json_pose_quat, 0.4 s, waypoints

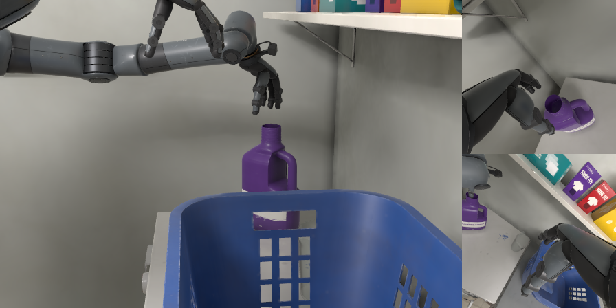R 552 -16 1358, 0 0 -100, 100 0 0, 96, tips 17 -13 122, 29 106 124, 6 107 125, -18 107 121. L 757 363 1186, 0 -1 -100, -59 -81 1, 83, tips 17 3 124, 28 -96 125, 6 -97 125, -17 -97 121. Camera 559 -998 1428, 8 96 -26, 100 -8 -1
{"right": {"position": [0.552, -0.016, 1.358], "rotation": [0.000, 0.707, 0.707, 0.000], "gripper": 0.096, "thumb": [0.017, -0.013, 0.122], "index": [0.029, 0.106, 0.124], "middle": [0.006, 0.107, 0.125], "ring": [-0.018, 0.107, 0.121]}, "left": {"position": [0.757, 0.363, 1.186], "rotation": [0.003, 0.951, -0.311, 0.000], "gripper": 0.083, "thumb": [0.017, 0.003, 0.124], "index": [0.028, -0.096, 0.125], "middle": [0.006, -0.097, 0.125], "ring": [-0.017, -0.097, 0.121]}}

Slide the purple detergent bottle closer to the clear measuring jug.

{"right": {"position": [0.552, -0.016, 1.359]}, "left": {"position": [0.776, 0.361, 1.180], "rotation": [-0.001, 0.959, -0.285, 0.003], "index": [0.028, -0.095, 0.125]}}
